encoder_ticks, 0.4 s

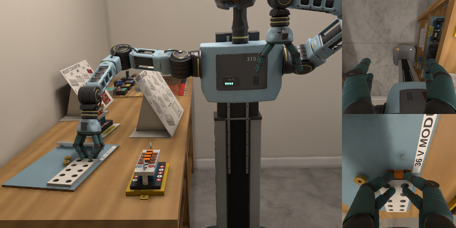R joints 71 115 -91 107 -87 53 88, 328 -575 893, 29 -4 -96, 12 99 0, 17, tips 19 -17 132, 19 17 132, -19 15 131, -19 -16 131. L joints 136 40 -92 115 -46 99 -11, 307 102 1187, 0 0 -100, 0 -100 0, 112, tips 19 66 131, 19 -66 131, -19 -66 131, -19 66 131. Torso joints 687. Base. Camera 1532 -133 1390, -96 -10 -28, -9 99 -5
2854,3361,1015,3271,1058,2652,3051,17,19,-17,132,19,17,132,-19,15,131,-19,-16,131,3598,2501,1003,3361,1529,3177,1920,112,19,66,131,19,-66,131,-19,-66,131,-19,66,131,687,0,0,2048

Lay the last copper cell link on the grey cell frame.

2855,3363,1040,3285,1056,2675,3067,0,19,0,124,19,-7,121,-19,-5,122,-19,4,121,3598,2502,1004,3361,1529,3177,1920,112,19,66,131,19,-66,131,-19,-66,131,-19,66,131,687,0,0,2048
